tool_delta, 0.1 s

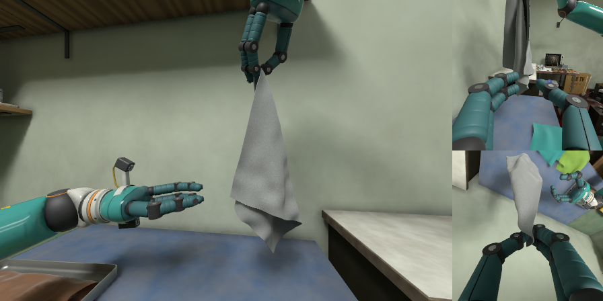R 60 -146 308, -21 87 45, -90 0 -43, 0, tips 0 -4 145, 12 0 145, -12 5 149. L -61 83 284, 99 -11 -4, -4 1 -100, 28, tips 0 23 146, 12 -22 147, -12 -22 146. Base. Head 9 0. Camera 1118, 0 0 100, 100 0 0

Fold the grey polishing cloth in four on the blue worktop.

R500500501500500500501t500520489i500487493m500479488 L502499511493501499501t500500500i500500500m500500500 B500500500 E500501
